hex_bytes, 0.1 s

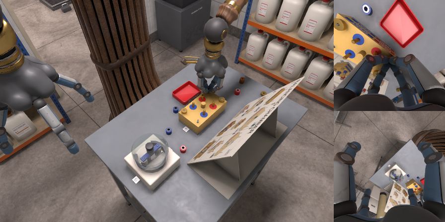R -310 444 340, 0 100 0, 72 0 69, 195, tips 0 -110 179, 109 0 179, 0 109 179, -109 0 179. L 149 725 710, 0 100 0, -64 1 77, 6, tips 0 13 177, 14 0 177, -2 -13 177, -15 1 177. Base. Camera 816, -4 78 63, 100 5 0

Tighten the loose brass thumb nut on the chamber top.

8008008008008008000008008008008008008008008008008008008008008008007F67FDA44FFF800800800800800800800800800800800800800800800
